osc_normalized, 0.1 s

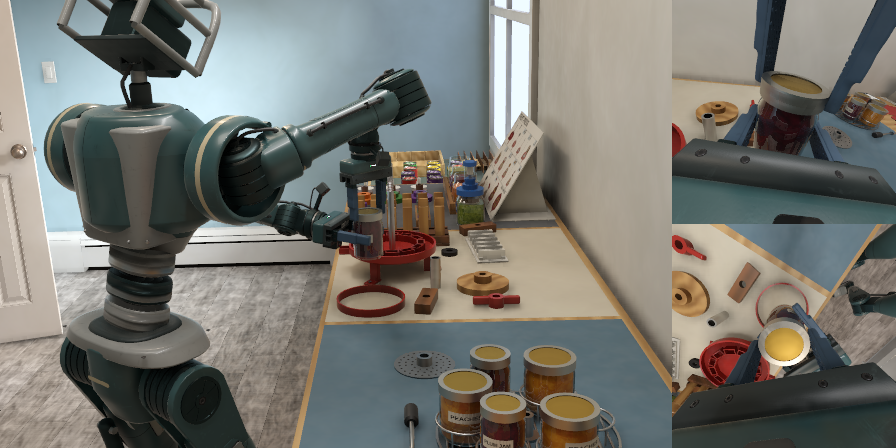R 498 -127 225, 0 0 -100, -98 22 0, 65. L 500 -134 171, 25 -96 -10, -97 -25 0, 65. Base. Camera -840 -1188 699, 73 63 -28, 64 -77 -5

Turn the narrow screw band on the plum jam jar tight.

[0.000, 0.000, 0.000, -0.006, -0.009, -0.032, -0.45, 0.000, 0.000, 0.000, 0.000, 0.000, 0.000, -0.01, 0.000, 0.000, 0.000]
